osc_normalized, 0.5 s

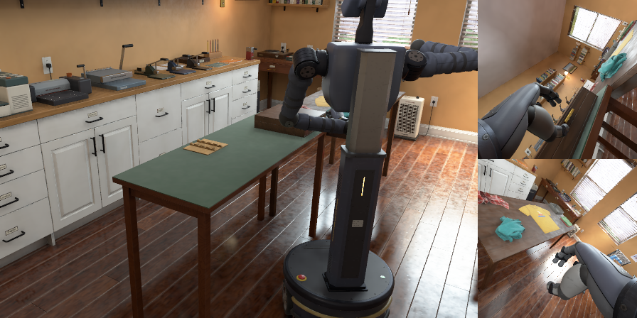R 520 -398 1103, 17 -3 -98, 97 -16 18, 39, tips 15 20 124, 24 74 126, 7 74 125, -10 40 66, -21 39 59. L 475 -16 871, 78 36 -52, -60 18 -78, 46, tips 15 -16 124, 24 -77 125, 6 -78 125, -10 -40 66, -21 -39 60. Base. Camera -1725 606 1510, 93 -6 -37, -5 -100 3

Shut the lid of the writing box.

[0.000, 0.000, 0.000, 0.000, 0.000, 0.000, 0.18, 0.000, 0.000, 0.000, 0.000, 0.000, 0.000, 0.000, 0.000, 0.000, 0.000, 0.000, 0.000, 0.000, 0.000, 0.000, -0.288, -0.107, 0.266, -0.149, 0.280, -0.060, -0.32, -0.001, 0.051, 0.000, 0.000, -0.056, 0.000, 0.000, -0.053, 0.000, 0.000, 0.000, 0.000, 0.000, 0.000, 0.000, 0.000, 0.000, 0.000]
